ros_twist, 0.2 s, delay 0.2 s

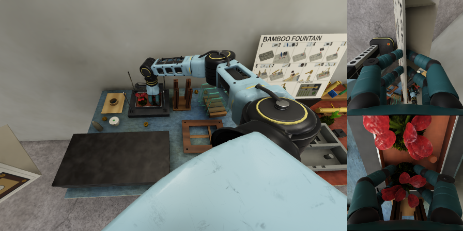R 551 -285 56, 0 0 -100, 78 -63 0, 29, tips 19 -23 130, 19 23 130, -19 24 130, -19 -23 131. L 442 421 514, 0 0 -100, 100 0 0, 0, tips 19 4 130, 19 -10 130, -19 -9 130, -19 5 130. Base. Head -41 57. Camera 107 -45 641, 41 -36 -84, -65 -76 0

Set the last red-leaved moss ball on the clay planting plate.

right_twist: {linear: {x: -0.001, y: 0.001, z: 0.017}, angular: {x: 0.00, y: 0.00, z: 0.00}}
right_gripper: {position: 0.037}
right_thumb: {thumb_x: 0.000, thumb_y: -0.023, thumb_z: 0.001}
right_index: {index_x: 0.000, index_y: 0.026, index_z: 0.001}
right_middle: {middle_x: 0.000, middle_y: 0.026, middle_z: 0.001}
right_ring: {ring_x: 0.000, ring_y: -0.028, ring_z: 0.002}
left_twist: {linear: {x: 0.000, y: 0.000, z: 0.000}, angular: {x: 0.00, y: 0.00, z: 0.00}}
left_gripper: {position: 0.000}
left_thumb: {thumb_x: 0.000, thumb_y: 0.000, thumb_z: 0.000}
left_index: {index_x: 0.000, index_y: 0.000, index_z: 0.000}
left_middle: {middle_x: 0.000, middle_y: 0.000, middle_z: 0.000}
left_ring: {ring_x: 0.000, ring_y: 0.000, ring_z: 0.000}
cmd_vel: {linear: {x: 0.000, y: 0.000}, angular: {z: 0.00}}
head: {pan: 0.00, tilt: 0.00}
